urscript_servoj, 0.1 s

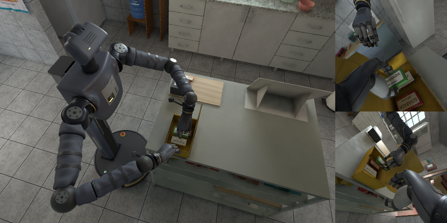R joints 75 71 -85 117 98 -30 -46, 504 -187 1034, 40 14 -90, 20 95 24, 39, tips 15 20 124, 21 74 125, 4 74 125, -13 75 121, -27 77 109. L joints 65 25 -69 89 87 -67 -34, 513 -9 981, 0 0 -100, 0 100 0, 40, tips 14 -17 124, 24 -73 125, 6 -73 126, -10 -42 56, -22 -42 51. Torso joints 759. Base. Camera 586 -565 2002, -15 54 -83, 96 28 1
servoj([1.3039, 1.2360, -1.4878, 2.0488, 1.7079, -0.5321, -0.8046]) # right
rq_move(151) # right
set_thumb([0.015, 0.020, 0.124]) # right
set_index([0.021, 0.074, 0.125]) # right
set_middle([0.004, 0.074, 0.125]) # right
set_ring([-0.013, 0.075, 0.121]) # right
set_little([-0.027, 0.077, 0.109]) # right
servoj([1.1358, 0.4346, -1.2064, 1.5561, 1.5257, -1.1775, -0.6009]) # left
rq_move(148) # left
set_thumb([0.014, -0.017, 0.124]) # left
set_index([0.024, -0.073, 0.125]) # left
set_middle([0.006, -0.073, 0.126]) # left
set_ring([-0.010, -0.042, 0.056]) # left
set_little([-0.022, -0.042, 0.051]) # left
set_torso([0.759])
set_base([0.000, 0.000, 0.0000])

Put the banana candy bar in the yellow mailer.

servoj([1.3042, 1.2355, -1.4879, 2.0489, 1.7067, -0.5325, -0.8032]) # right
rq_move(150) # right
set_ring([-0.013, 0.074, 0.121]) # right
servoj([1.1152, 0.4237, -1.2141, 1.5403, 1.5090, -1.1592, -0.6120]) # left
rq_move(187) # left
set_thumb([0.015, -0.030, 0.122]) # left
set_index([0.023, -0.067, 0.124]) # left
set_middle([0.006, -0.066, 0.123]) # left
set_base([0.000, 0.000, 0.0003])
